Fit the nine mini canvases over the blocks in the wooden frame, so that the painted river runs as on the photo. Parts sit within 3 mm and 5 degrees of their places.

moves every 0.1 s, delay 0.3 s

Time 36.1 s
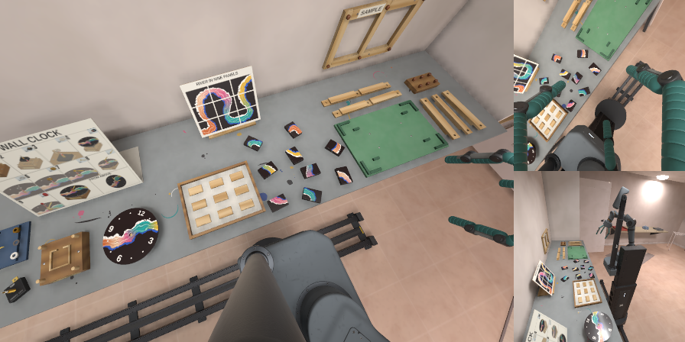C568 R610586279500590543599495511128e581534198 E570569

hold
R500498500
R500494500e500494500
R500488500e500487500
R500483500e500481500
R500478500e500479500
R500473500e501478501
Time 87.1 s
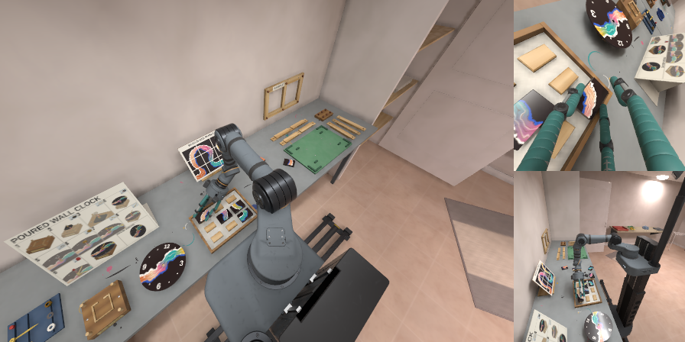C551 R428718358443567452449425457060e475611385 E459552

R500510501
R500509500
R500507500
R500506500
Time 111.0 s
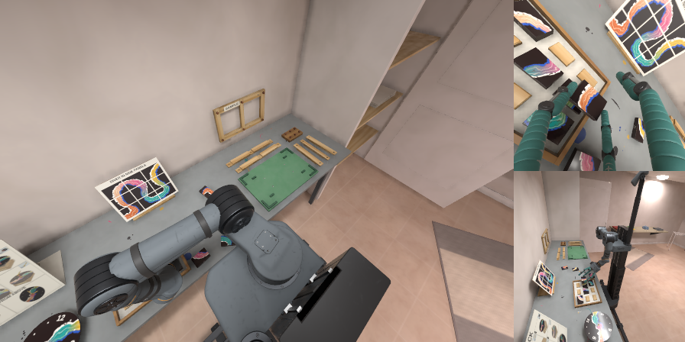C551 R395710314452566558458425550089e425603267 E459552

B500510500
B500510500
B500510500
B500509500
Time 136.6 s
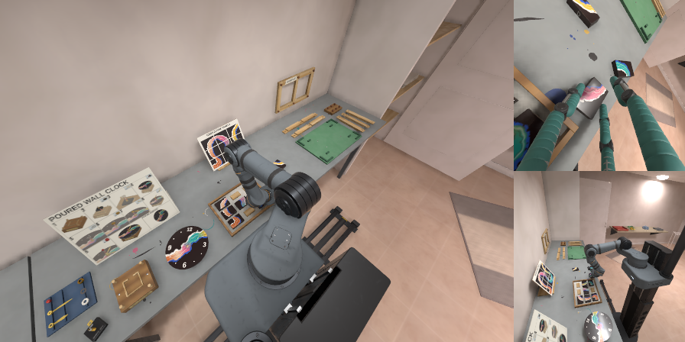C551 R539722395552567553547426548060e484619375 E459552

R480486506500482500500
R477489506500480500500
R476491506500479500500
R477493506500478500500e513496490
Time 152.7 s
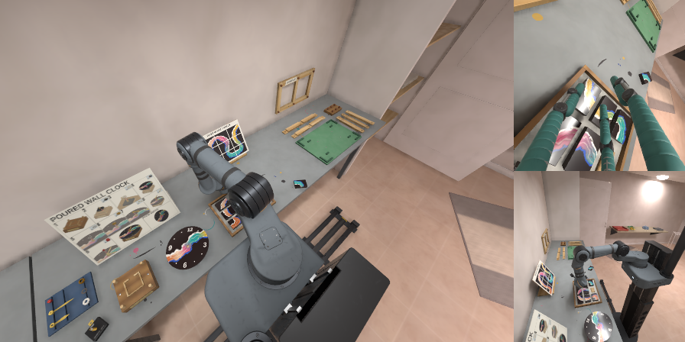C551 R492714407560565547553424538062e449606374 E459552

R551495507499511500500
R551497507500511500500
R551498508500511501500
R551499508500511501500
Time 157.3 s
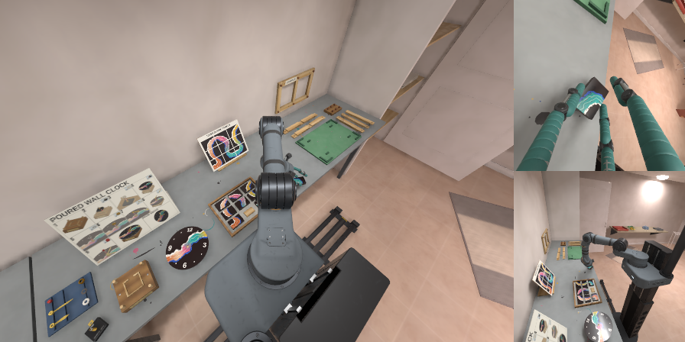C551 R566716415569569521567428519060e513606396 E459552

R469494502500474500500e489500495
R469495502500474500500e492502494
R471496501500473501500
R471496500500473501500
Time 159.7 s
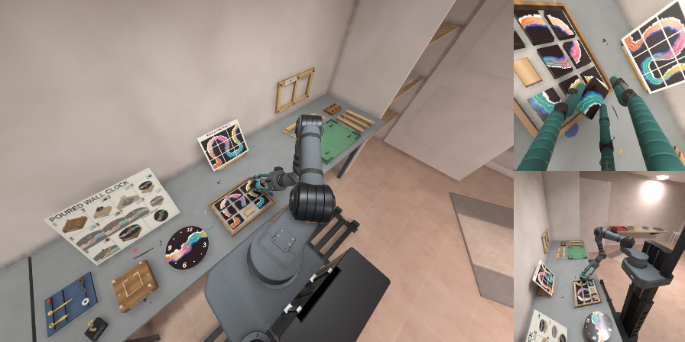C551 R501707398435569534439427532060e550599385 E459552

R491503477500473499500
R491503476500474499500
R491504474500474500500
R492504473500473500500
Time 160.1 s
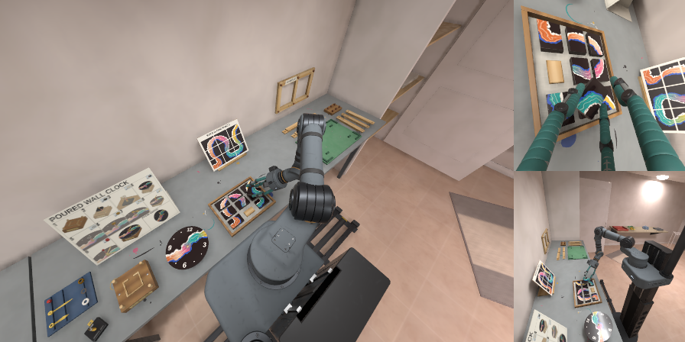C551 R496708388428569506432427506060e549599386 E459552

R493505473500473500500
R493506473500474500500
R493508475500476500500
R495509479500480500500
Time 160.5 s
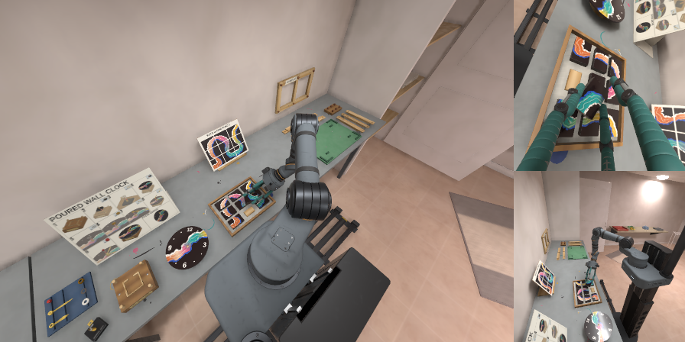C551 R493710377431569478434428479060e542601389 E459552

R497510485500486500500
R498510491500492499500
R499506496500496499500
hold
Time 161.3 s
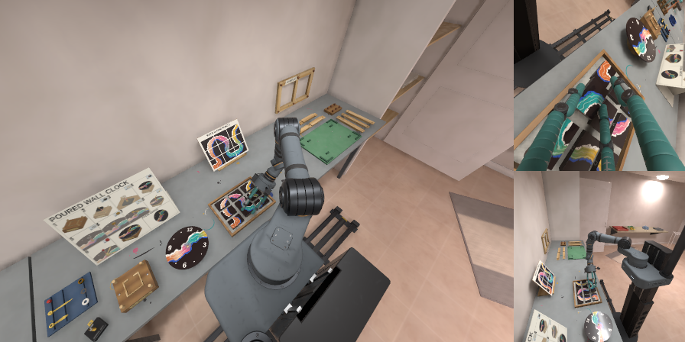C551 R490716366445569454446428456060e531607391 E459552

R503508503
R503510502500501501500
R501510501
R500509500
R500508500
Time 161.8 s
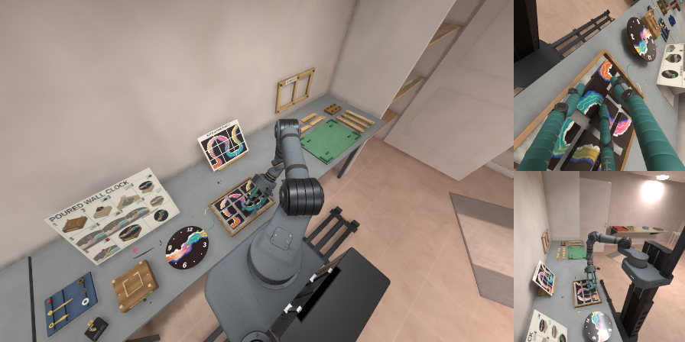C551 R491718367444569454447427456060e532610391 E459552

R500506500
R500505501
hold
hold
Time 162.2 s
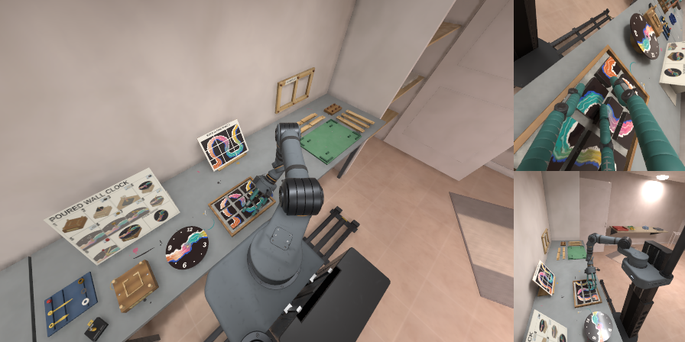C551 R491722367443569454447427456060e532613391 E459552

R500501500500500500510
hold
hold
hold
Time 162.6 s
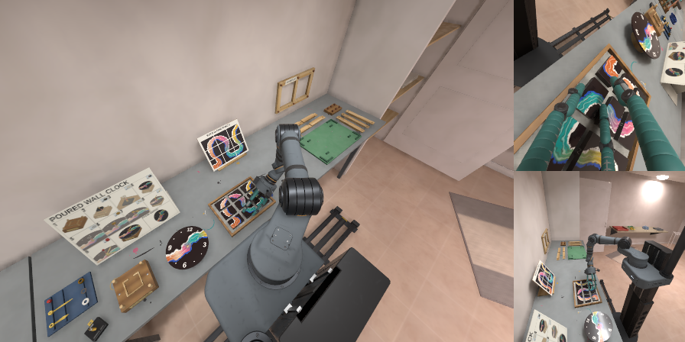C551 R491722367443568454447427456060e532614391 E459552

R500499501
R504495504500500500492
R508489507
R514476512
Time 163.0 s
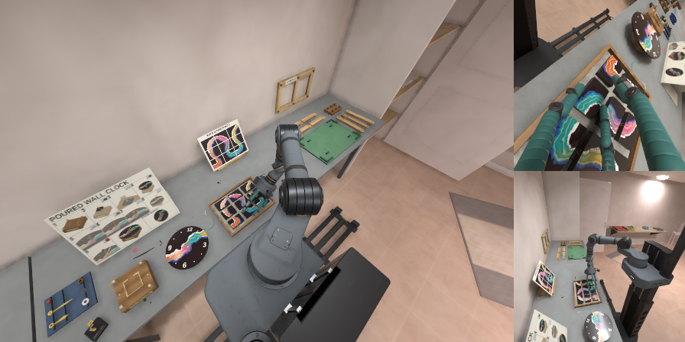C551 R491723367443568454447427456069e532614391 E459552

R517467513e515471495
R512476509
hold
hold
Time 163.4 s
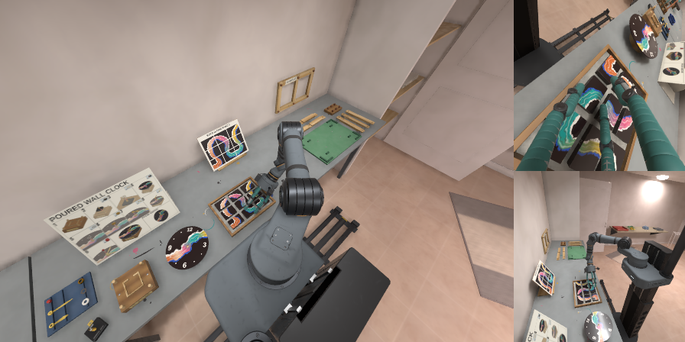C551 R496714371443569454447427456062e537606390 E459552

hold
R498483499500500500540
R498466498500500500540
R497460497500500500540
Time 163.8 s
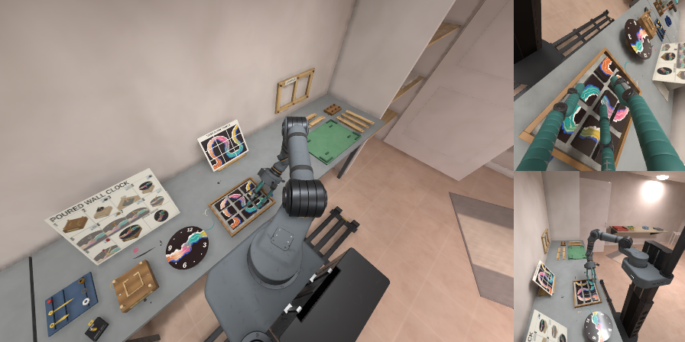C551 R497712372443568454447427456062e538605390 E459552

R496462496499500500540
R496469497499499500540
R498478498499499501540
R499488499499500501532
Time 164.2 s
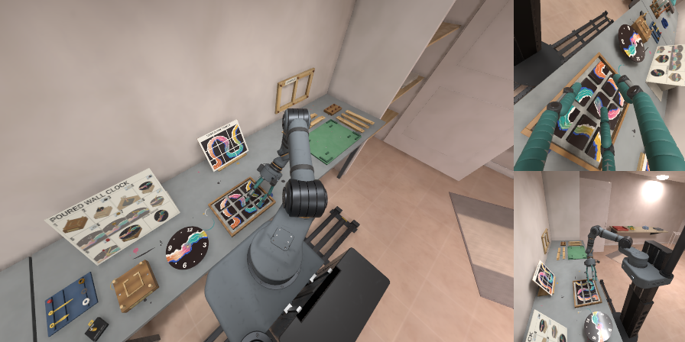C551 R496699371444569455447428456083e537590388 E459552

hold
hold
hold
hold
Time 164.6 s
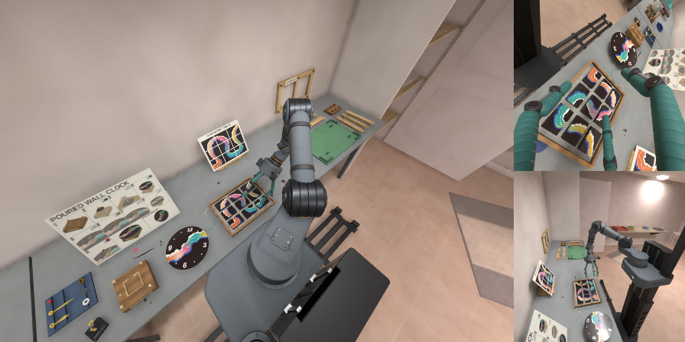C551 R495691371443568454447427457122e536584386 E459552

hold
hold
hold
hold
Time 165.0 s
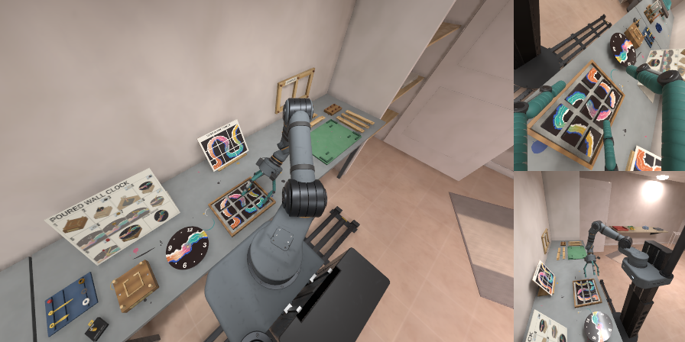C551 R495691371443568454447427457128e536585386 E459552

hold
hold
hold
hold
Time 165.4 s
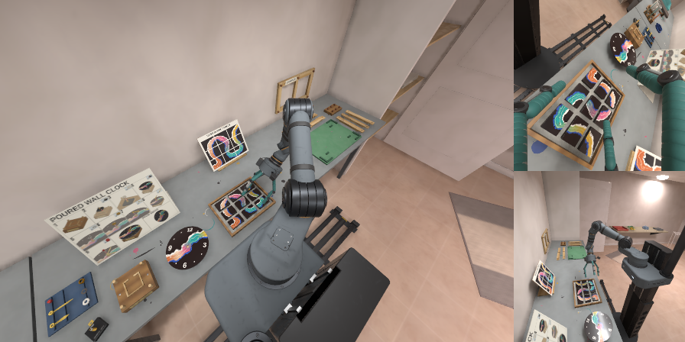C551 R495691371443568454447427457128e536585386 E459552

hold
hold
hold
hold
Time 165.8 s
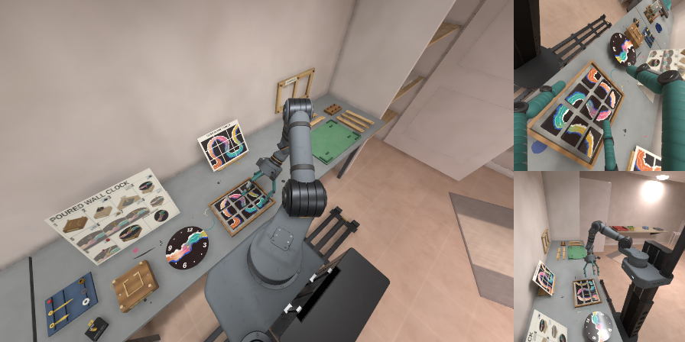C551 R495691371443568454447427457128e536585386 E459552

done
